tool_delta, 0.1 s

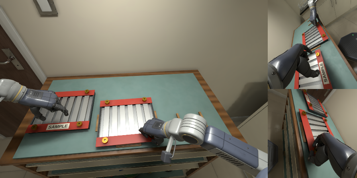R 71 560 233, 0 100 1, -81 0 58, 8, tips 18 31 107, 18 64 108, 6 44 74, -10 41 66, -21 39 60. L -317 452 283, 1 100 0, -97 1 -24, 47, tips 15 -4 123, 15 -89 124, 7 -43 74, -10 -40 66, -22 -39 60. Base. Camera 1456, 0 72 69, 100 0 0

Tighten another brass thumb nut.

R500500500500500500515t499490500i499510499m500500500r500500500l500500500 L500500500500500500501t500500500i500501499m500500500r500500500l500500500 B500500500
